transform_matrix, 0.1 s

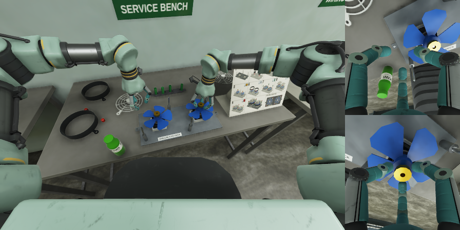R 541 -157 119, 0 0 -100, 23 -97 0, 40, tips 0 -28 147, 24 14 147, -25 14 147. L 499 164 175, 0 0 -100, 36 -93 0, 48, tips 0 32 146, 28 -16 146, -28 -16 147. Base. Head 0 52. Camera 103 0 583, 62 0 -79, 0 -100 0
right matrix: 0.972 0.233 0.000 0.541 0.233 -0.972 -0.001 -0.157 0.000 0.001 -1.000 0.119; gripper: 0.040; thumb: 0.000 -0.028 0.147; index: 0.024 0.014 0.147; middle: -0.025 0.014 0.147
left matrix: 0.932 0.363 0.000 0.499 0.363 -0.932 0.001 0.164 0.001 -0.001 -1.000 0.175; gripper: 0.048; thumb: 0.000 0.032 0.146; index: 0.028 -0.016 0.146; middle: -0.028 -0.016 0.147
base: 0.000 0.000 0.000
head: 0.001 0.902

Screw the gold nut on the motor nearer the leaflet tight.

right matrix: 0.622 0.783 0.000 0.542 0.783 -0.622 0.000 -0.157 0.000 0.000 -1.000 0.119; index: 0.024 0.013 0.146
left matrix: 0.932 0.363 0.001 0.499 0.363 -0.932 0.002 0.164 0.001 -0.001 -1.000 0.175; thumb: 0.000 0.031 0.146; index: 0.027 -0.016 0.146
